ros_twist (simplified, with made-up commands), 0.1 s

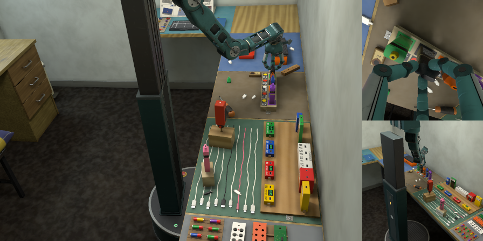R 451 329 122, 0 -1 -100, -8 -100 1, 22, tips 0 -17 152, 18 10 152, -17 10 152. Base. Camera 263 -1433 1148, -15 78 -61, 99 11 -10

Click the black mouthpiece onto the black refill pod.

twist: {linear: {x: -0.002, y: -0.001, z: -0.016}, angular: {x: 0.00, y: 0.00, z: 0.00}}
gripper: {position: 0.005}
thumb: {thumb_x: 0.000, thumb_y: 0.031, thumb_z: -0.020}
index: {index_x: -0.043, index_y: -0.021, index_z: -0.036}
middle: {middle_x: 0.038, middle_y: -0.022, middle_z: -0.036}
cmd_vel: {linear: {x: 0.000, y: 0.000}, angular: {z: 0.00}}
